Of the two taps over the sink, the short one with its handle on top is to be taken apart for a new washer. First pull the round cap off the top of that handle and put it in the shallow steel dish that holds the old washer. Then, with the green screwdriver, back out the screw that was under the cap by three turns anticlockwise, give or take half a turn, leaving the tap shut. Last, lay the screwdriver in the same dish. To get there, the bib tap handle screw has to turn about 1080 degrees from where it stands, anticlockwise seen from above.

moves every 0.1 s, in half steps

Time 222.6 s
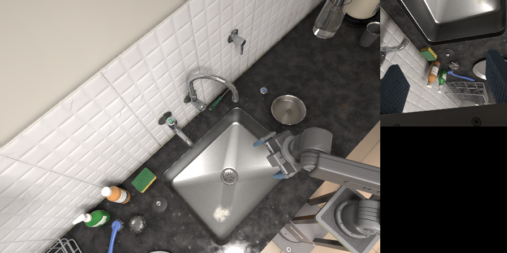C566 R532677295463592508547527416094

hold
R490500506500502502500
R476500513497506505500
R452500527493514511500
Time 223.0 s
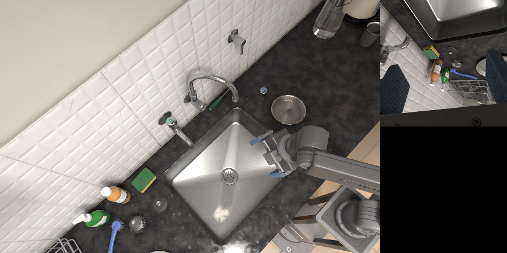C566 R529677296461592508544526414094

R426500544492522517500
R406502555489526518500
R399504562489526520468
R396506563489526522500
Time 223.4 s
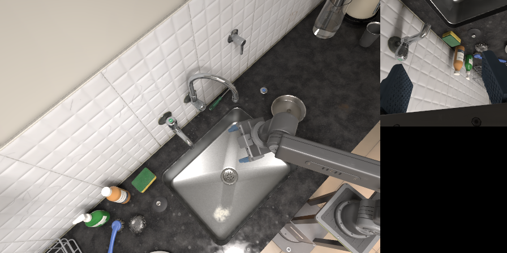C566 R510678308451586509524524406081

R396508563489528522500
R396510565488528524500
R398510566488528526500
R399508568489530530500
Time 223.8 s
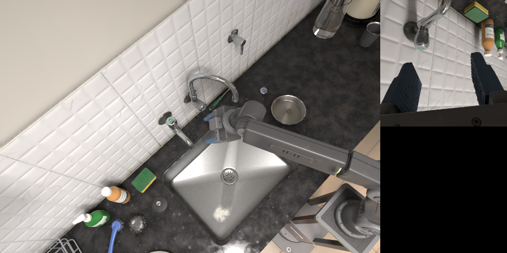C566 R488680322439578513501517402062

R399508570486530532500
R401508571486528534500
R405512570486528534500
R416516560489522528500
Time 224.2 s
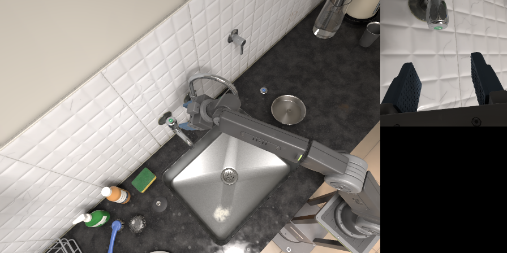C566 R468682336426564520478505403062

R427520546493516521500
R448518528497510514500
R466514514
R482508506500500502500
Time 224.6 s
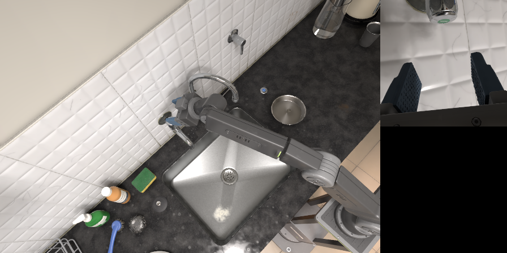C566 R458685342422559523472500404062

hold
hold
R500500500500500500485
R494508501
R490516500
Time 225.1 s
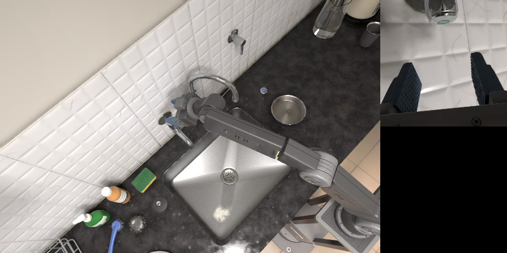C566 R458686342422559522473500404062

R482526500
R477530501
R477536501
R479534501
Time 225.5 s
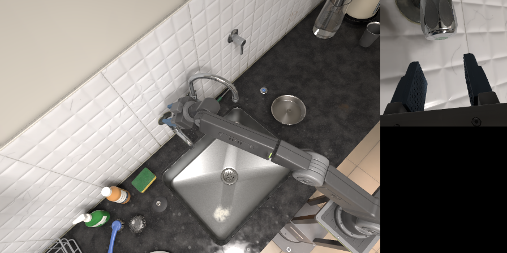C566 R453692342422559522473500404047

R484530500
R489524502
R496518501
R500512500500502502460
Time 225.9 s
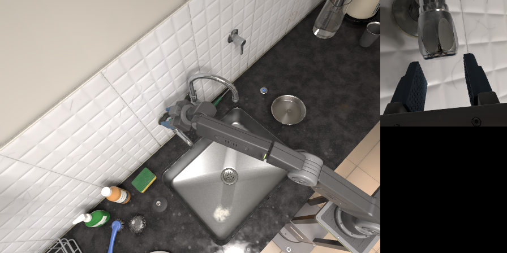C566 R451698342422559522473500404047

R500506500500502502460
R500500500500500500460
R500500500500500500460
R500500500500500500464
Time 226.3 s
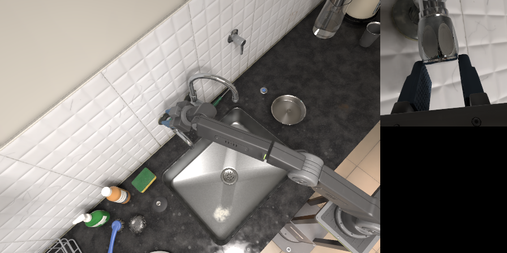C566 R451698342422558523472500404036

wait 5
R500498500
hold
R500496500
hold
R500494500
hold
hold
hold
R500492500
hold
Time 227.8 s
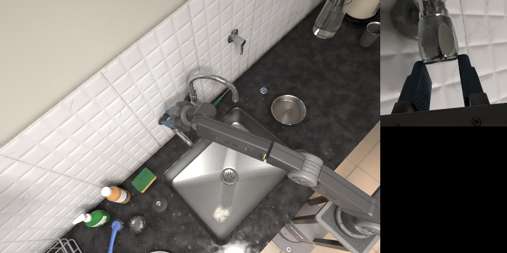C566 R451698342422559522472500404036

hold
hold
hold
hold
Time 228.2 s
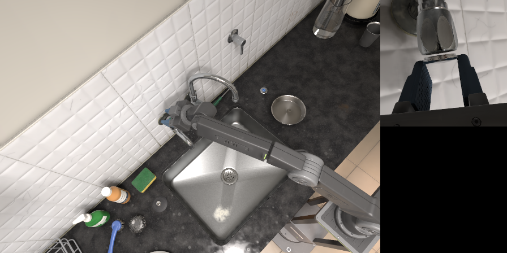C566 R451697342422558523472500404035

hold
hold
R502504500
hold
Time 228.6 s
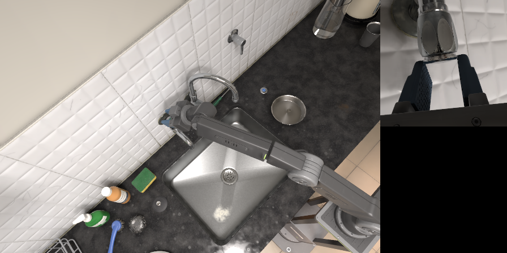C566 R451698342422559522472500404035

hold
R500500500
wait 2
R500498500
R500494500
R500492500
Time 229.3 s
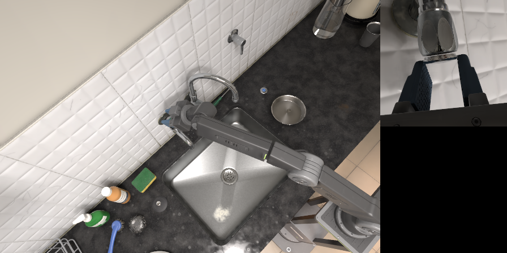C566 R451697342422559523472500404035

R500492500
R500492500
R502490500
R509480498
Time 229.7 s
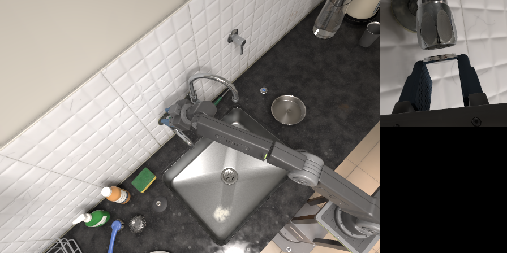C566 R451695342422559522472500404035

R518470494
R531474489
R542486488
R540494489
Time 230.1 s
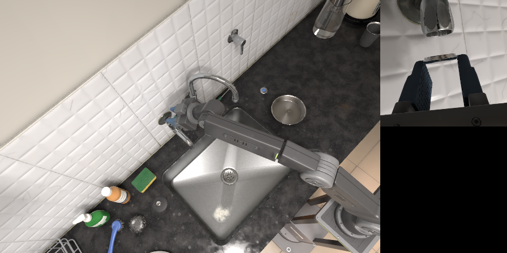C566 R458690340422558523472500404035

R527498492
R513500497
hold
hold
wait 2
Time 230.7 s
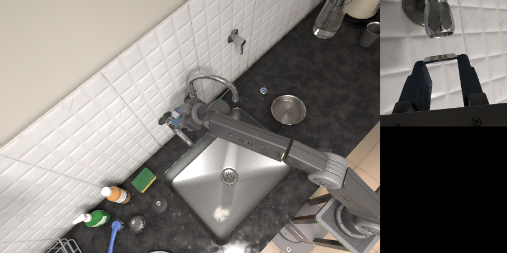C566 R461690339422559522472500404035

hold
R498498500
hold
R498498500
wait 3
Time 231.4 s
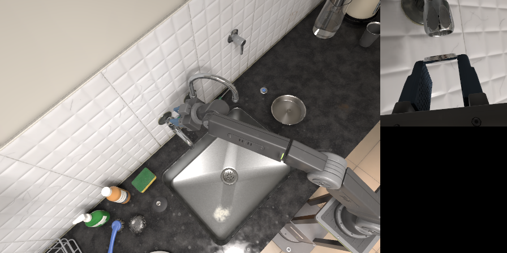C566 R460690339422559522472500404035

R511500498502500500500
R525502500503502503500
R540512506506508508500
R549530512510514511500
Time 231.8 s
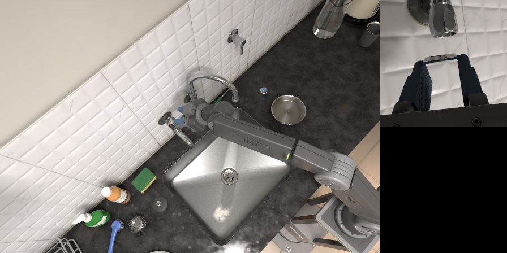C566 R465691339421556526470501405035

R550540514513518513500
R548540514513518513500
R540536512512514511500
R535530510508512508500
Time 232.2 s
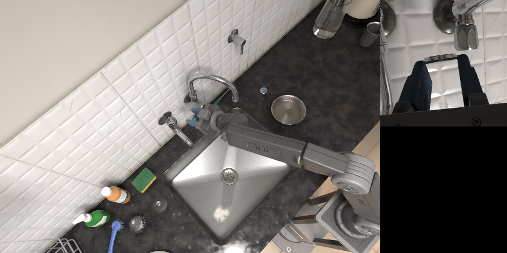C566 R475699342420545540458506409035

R535528510508512508500
R536528511508512508500
R545532511510514511500
R559536510512516511500
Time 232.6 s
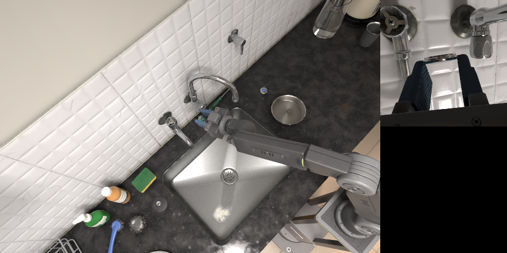C566 R482705344422537550450509414035

R579544513513522513500
R599550518513526513500
R608556522507530512500
R610554531500534508500
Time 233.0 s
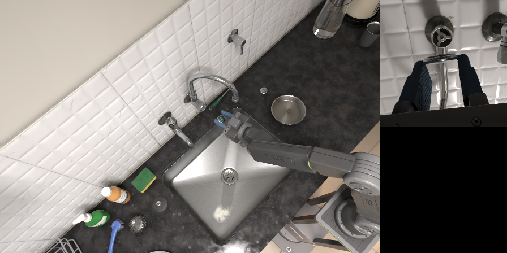C566 R502715347429526565435510425035

R607556544490540506500
R602558556481542502500
R596558564471540499500
R595556566467538498500
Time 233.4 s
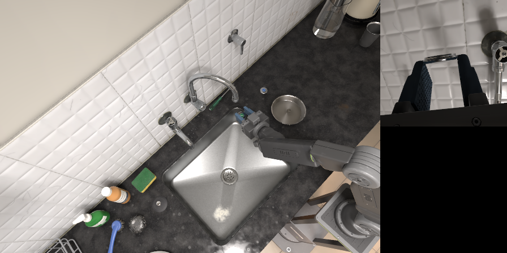C566 R523727358449534579416501446035

R599548565469536499500
R604540562472532497500
R608536555479528495500
R612532548483524492500
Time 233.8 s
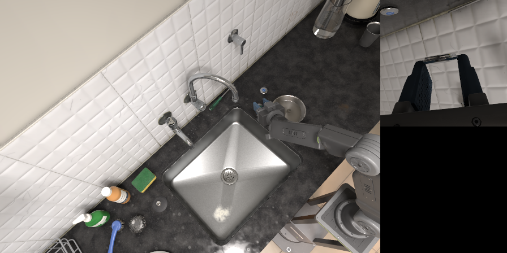C566 R545736371469550581406494467035

R614532538488522491500
R608534528490520489500
R588542519494516490500
R565544512498510493500
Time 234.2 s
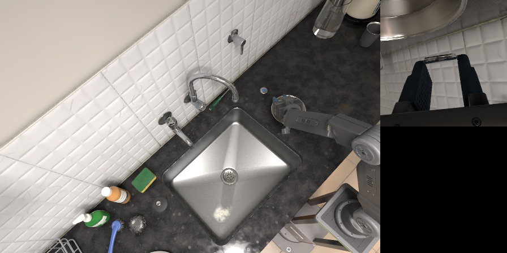C566 R567743378484558580402498481035

R536538505499504496500
R514526501
R502514500
hold
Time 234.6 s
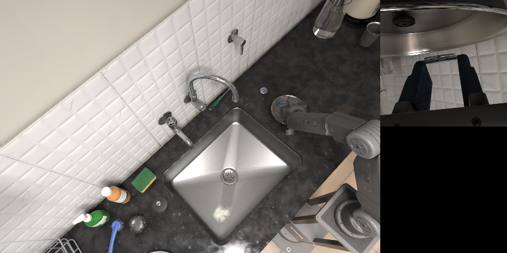C566 R572749378486558580402500483035

hold
hold
R505506505
R511514513500502500500
R516524518
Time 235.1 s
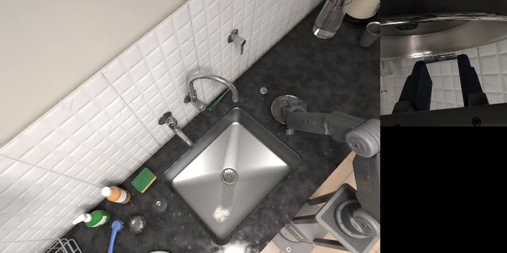C566 R573751379486559580401500483035

R516530518
R513536513498500500500
R508534508
R503524503
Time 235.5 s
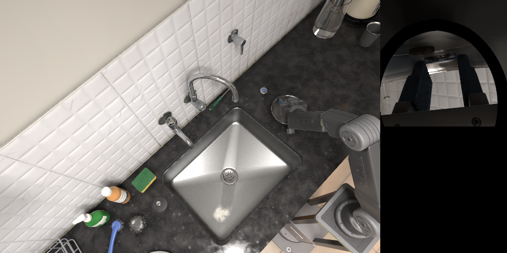C566 R575758382487559580401500484035

R500514500
R500508498
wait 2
R500512500
R500516500
R500500500500500500500
hold
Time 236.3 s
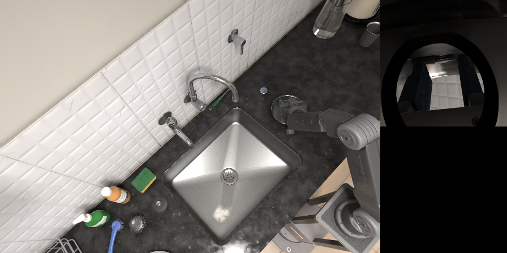C566 R575758382487558580401500484035

hold
hold
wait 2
R500500500498500500511
hold
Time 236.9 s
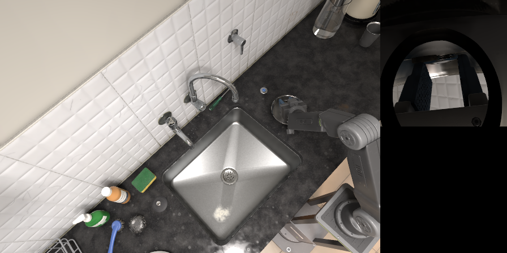C566 R575758382487559580401500484035

hold
hold
hold
hold
R500484500
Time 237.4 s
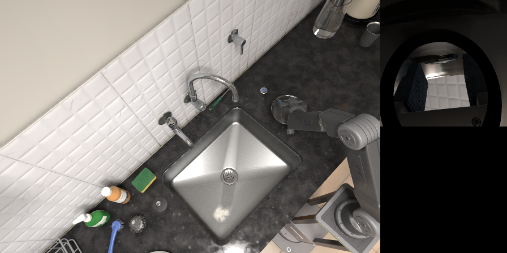C566 R575758382487559579401500484046

R499462498
R495428497503492495500
R488404497510484486500
R479394503516474477500
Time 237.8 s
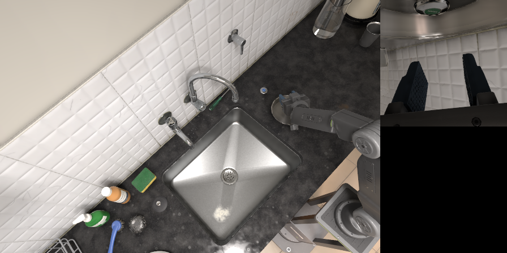C566 R574742382485556581403508476046

R469396509520464470490
R466402514523460464500
R467410517525462463500
R468416515526464461500
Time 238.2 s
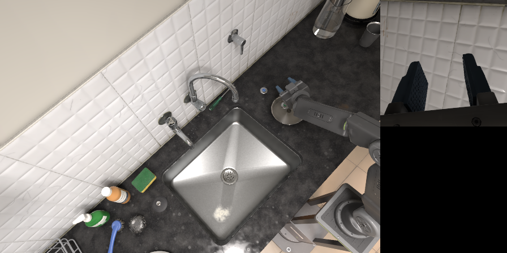C566 R567722385475548584418537455042

R468420515528464461500
R468424513528466460500
R469430511528468460500
R469434511528470460500
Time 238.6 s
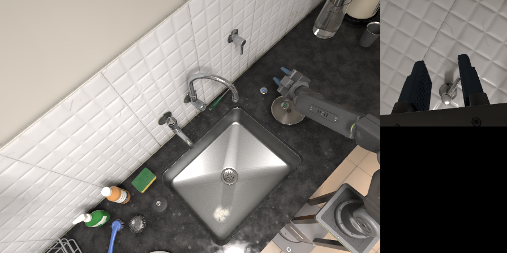C566 R560707387467539586446567449036

R469440511529472458500
R467446510529472458500
R465454508529472458500
R465462510529474456500
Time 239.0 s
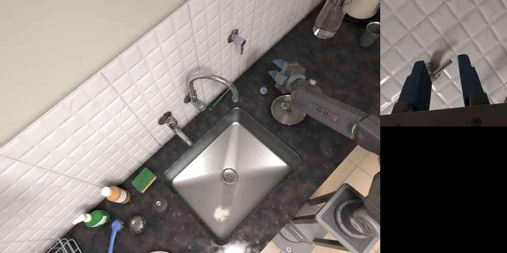C566 R553696389461532586480588458036

R462470511529476456500
R460480513529476456500
R456490512528476453500
R452504511528476453500
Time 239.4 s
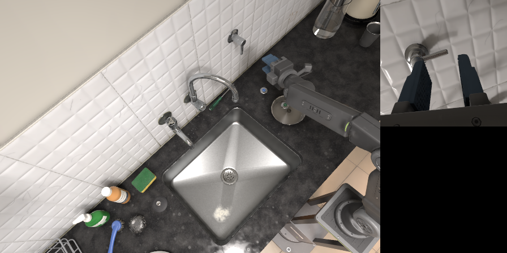C566 R545692392456528585517596477036

R450514512528478453500
R447530514528478453500
R443540513526478453500
R441552513524476452500
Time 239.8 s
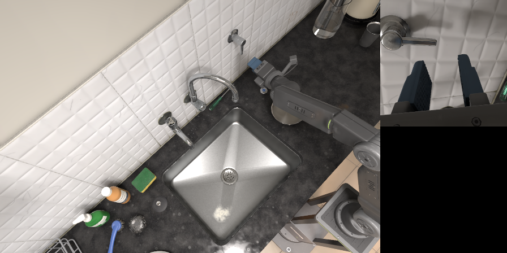C566 R533699395452528583551586501036

R440560510524476452500
R443570507524476452500
R444574503522476452500
R444578501522474452500
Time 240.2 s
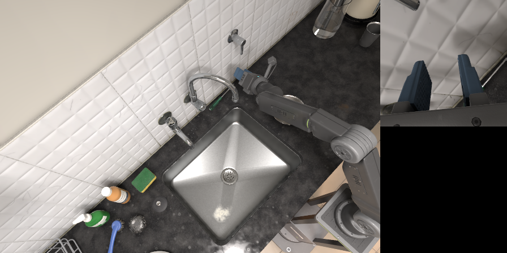C566 R521714396448532579575562524036

R447580497520474453500
R450582494520472453500
R454580493520472453500
R459578490520470453500
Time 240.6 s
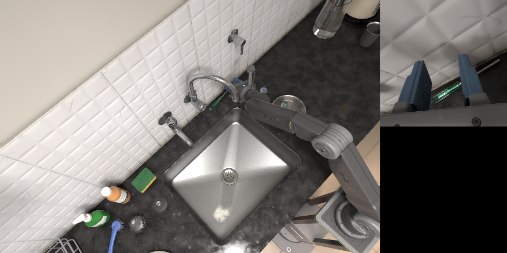C566 R512729395445539574583533545036

R462572489518470453500
R466566488518468453500
R468558488517468455500
R474552488517466455500
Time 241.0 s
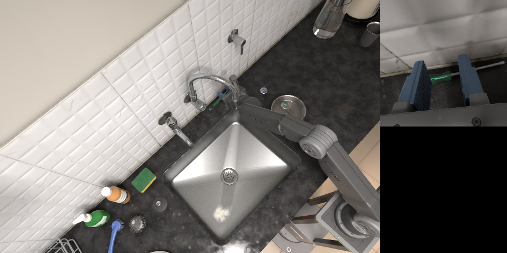C566 R505743393443548567576499565036

R478544489517466457500
R482536488514466458500
R484528490514468460500
R486524490513466462500
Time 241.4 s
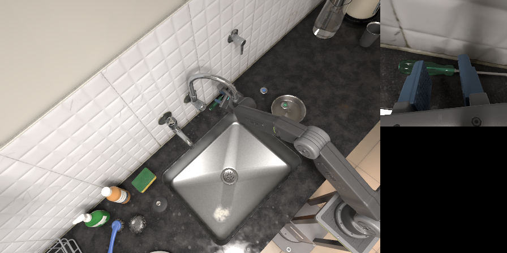C566 R500752391445560558549468581036

R488522489513462462500
R491516487514460460500
R492510490513458462500
R494508490513458462500
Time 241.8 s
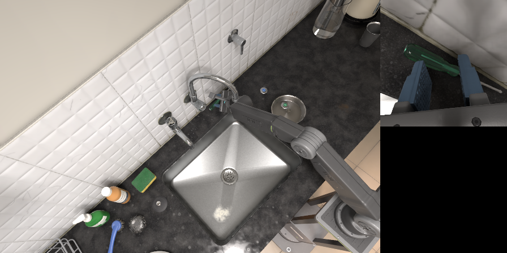C566 R499755388447569550518452586036

R498504491513456462500
R500500492511454462500
R502498492511454464500
R505498495510456465500
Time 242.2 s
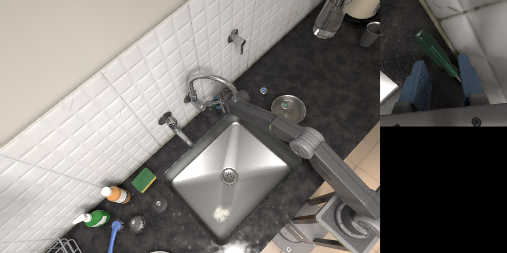C566 R499755387453580538471445578036

R505496495508456467500
R505498497507460471500
R502500500506466477500
R500508502504476484500
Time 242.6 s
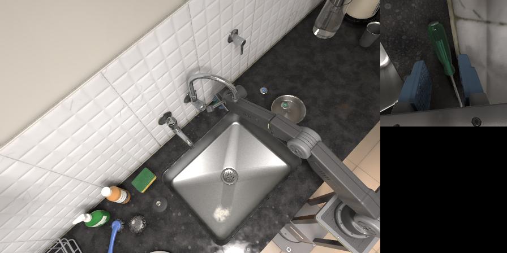C566 R499755386460587531441450564036

R497514503502486492500
R497512503501494496500
hold
hold
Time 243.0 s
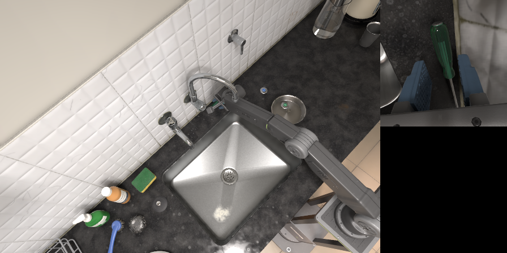C566 R499757387461587530437452561036

R496504499500500500494
R492508500
R490514500
R487518501500498500500
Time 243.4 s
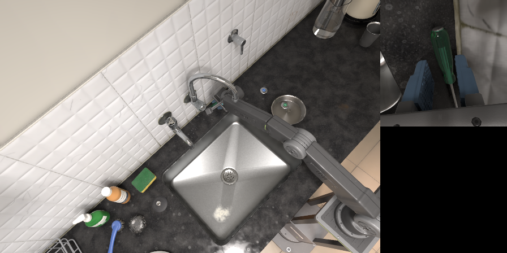C566 R497759387461587529437452561030

R487518503
R489516503
R493510502
R496506501
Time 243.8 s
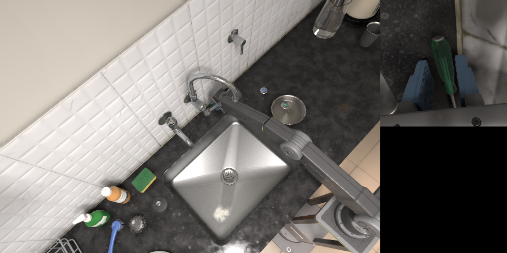C566 R495762387461587529437452560030

R498502501
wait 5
R502500500
hold
hold
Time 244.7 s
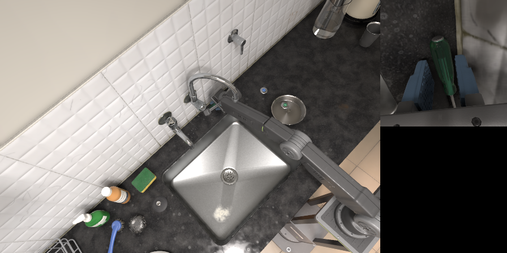C566 R495762387461587529437452560030

hold
R500502502
R498506501
R497510503
R495510503
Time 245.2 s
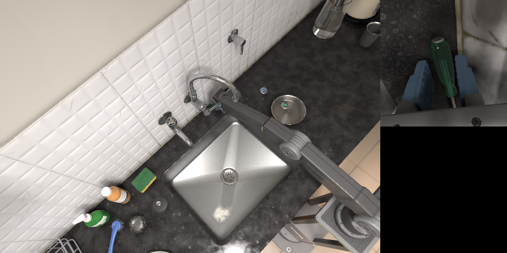C566 R495763388461587529437452560030

R500500500
hold
hold
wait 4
R498502501502498500500
